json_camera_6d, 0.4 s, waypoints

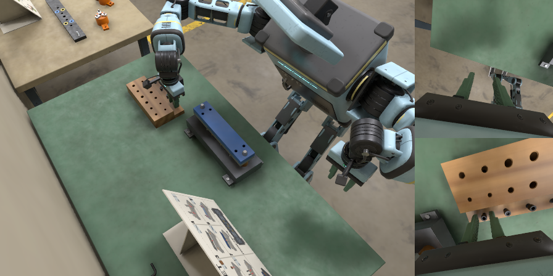R -128 -138 1295, 3 56 82, -57 -67 48, 24. L 370 119 943, 3 57 82, -65 -61 45, 42. Base. Camera 1028, -3 -57 -82
{"right": {"position": [-0.128, -0.138, 1.295], "rotation": [-0.820, 0.487, -0.301, -0.572, -0.666, 0.479], "gripper": 0.024}, "left": {"position": [0.370, 0.119, 0.943], "rotation": [-0.760, 0.546, -0.353, -0.649, -0.611, 0.453], "gripper": 0.042}, "base": [0.000, 0.000, 0.000]}

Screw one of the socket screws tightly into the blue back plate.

{"right": {"position": [-0.129, -0.138, 1.295], "rotation": [-0.820, 0.487, -0.301, -0.572, -0.666, 0.479], "gripper": 0.000}, "left": {"position": [0.370, 0.119, 0.943], "rotation": [-0.760, 0.546, -0.353, -0.649, -0.611, 0.453], "gripper": 0.042}, "base": [0.000, 0.000, 0.000]}
